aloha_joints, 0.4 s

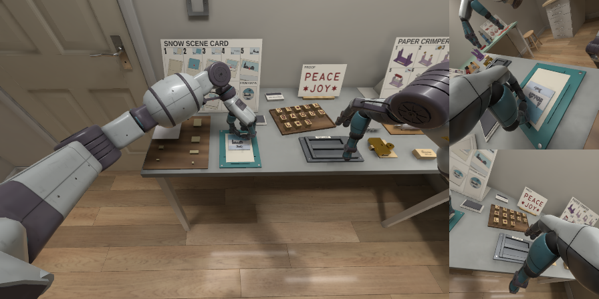R joints 77 53 -45 125 -136 90 -127, 680 -217 156, 0 0 -100, 100 0 0, 119, tips 21 -14 152, 30 130 154, 6 130 155. L joints 79 35 -51 86 92 -83 -64, 728 105 14, -1 -3 -100, 20 98 -3, 0, tips 24 -44 133, 27 -72 135, 9 -54 89. Torso joints 429. Base. Head 17 51. Camera 212 22 558, 61 18 -77, 29 -96 0
[1.379, 0.604, -0.882, 1.499, 1.609, -1.451, -1.109, 0.00, 0.024, -0.044, 0.133, 0.027, -0.072, 0.135, 0.009, -0.054, 0.089, 1.342, 0.923, -0.783, 2.176, -2.368, 1.575, -2.208, 1.00, 0.021, -0.014, 0.152, 0.030, 0.130, 0.154, 0.006, 0.130, 0.155, 0.429, 0.000, 0.000, 0.000, 0.291, 0.882]

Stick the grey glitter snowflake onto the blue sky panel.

[1.366, 0.613, -0.875, 1.522, 1.584, -1.412, -1.041, 0.00, 0.024, -0.045, 0.132, 0.027, -0.071, 0.135, 0.009, -0.054, 0.089, 1.342, 0.923, -0.783, 2.176, -2.368, 1.574, -2.209, 1.00, 0.021, -0.014, 0.152, 0.030, 0.130, 0.154, 0.006, 0.130, 0.155, 0.429, 0.000, 0.000, 0.000, 0.290, 0.882]
